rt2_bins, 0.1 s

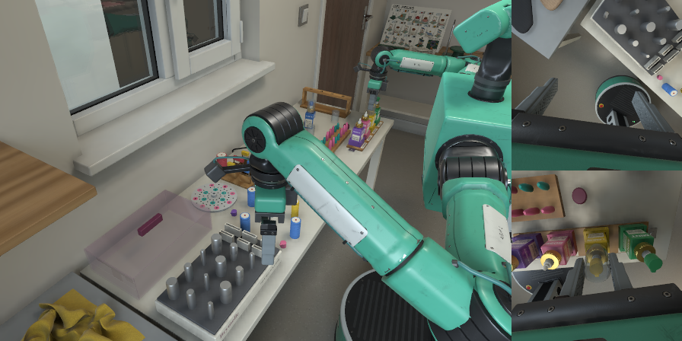R 344 -522 123, 0 0 -100, -8 -100 0, 35. L 418 556 313, 1 1 -100, 35 -94 -1, 110. Base. Camera 255 1016 783, 31 -77 -56, -93 -38 0

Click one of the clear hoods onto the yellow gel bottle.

0 128 127 131 128 128 128 198 128 127 128 128 128 128 0 128 128 128
